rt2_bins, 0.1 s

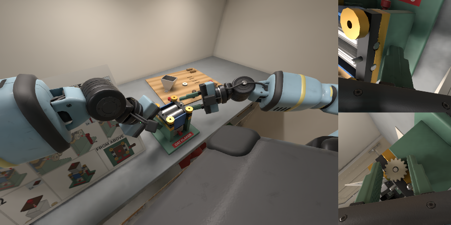R 412 -331 98, 64 70 -33, -50 5 -86, 36. L 407 -196 76, -5 -57 -82, 6 82 -57, 0. Base. Head -42 44. Camera 191 -54 387, 54 -48 -69, -67 -75 0

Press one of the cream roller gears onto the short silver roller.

0 128 126 128 128 128 128 171 128 128 128 128 128 128 255 128 128 128 128 128
